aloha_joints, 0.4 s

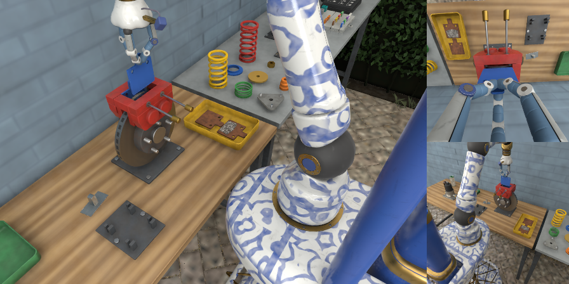R joints 10 20 13 78 -4 80 -55, 542 -2 381, 4 0 -100, 54 84 2, 0, tips 0 -7 145, 6 1 145, -9 6 147. Torso joints 534. Base. Camera -11 470 780, 41 -58 -70, -83 -56 -2
[0.171, 0.347, 0.226, 1.363, -0.074, 1.401, -0.952, 0.00, 0.000, -0.007, 0.145, 0.006, 0.001, 0.145, -0.009, 0.006, 0.147, 0.534, 0.000, 0.000, 0.000]

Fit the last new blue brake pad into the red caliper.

[0.162, 0.346, 0.224, 1.424, -0.084, 1.349, -0.931, 0.13, 0.000, 0.011, 0.134, -0.018, -0.010, 0.126, 0.018, -0.010, 0.126, 0.534, 0.000, 0.000, 0.000]
